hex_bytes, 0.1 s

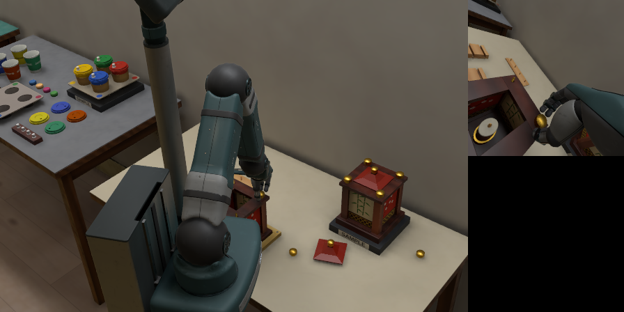R 6 1174 1417, -5 100 2, 36 0 93, 33, tips 15 23 124, 24 71 126, 7 71 125. Base. Camera 1361, -4 59 81, 100 7 0

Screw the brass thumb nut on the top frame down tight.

8047FF8037F273A6EEA74800800800800800800800800800800800800
